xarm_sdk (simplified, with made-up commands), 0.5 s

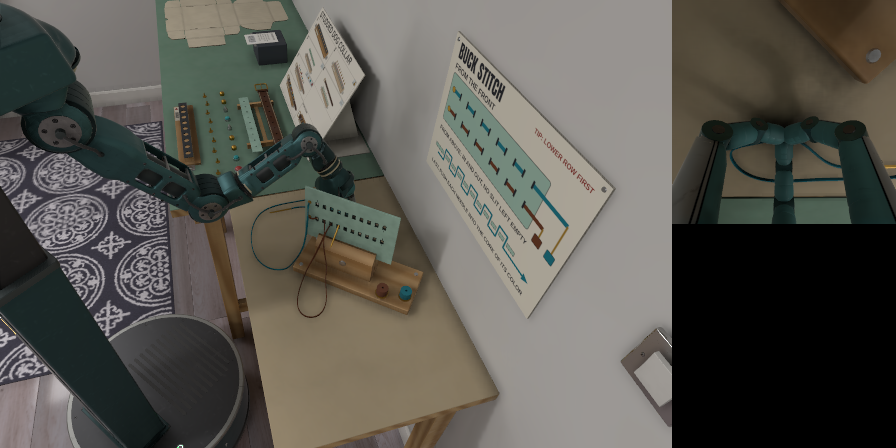R 499 -289 5, 1 0 -100, -36 93 0, 0, tips 0 -7 138, 7 4 138, -7 4 138. Base. Camera -194 -753 889, 56 37 -74, 59 -81 4
arm.set_servo_cartesian([498.6, -289.2, 4.9, -179.8, 0.3, -158.8])
arm.set_gripper_position(0)
arm.move_thumb(0.0, -7.0, 138.2)
arm.move_index(6.7, 3.9, 137.7)
arm.move_middle(-6.9, 4.0, 138.0)
base.move(0.0, 0.0, 0.0)

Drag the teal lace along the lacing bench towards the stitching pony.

arm.set_servo_cartesian([464.5, -298.5, 2.4, -179.8, 0.2, -149.1])
arm.move_thumb(0.0, -2.8, 135.4)
arm.move_index(2.6, 1.8, 134.9)
arm.move_middle(-2.7, 0.9, 134.7)
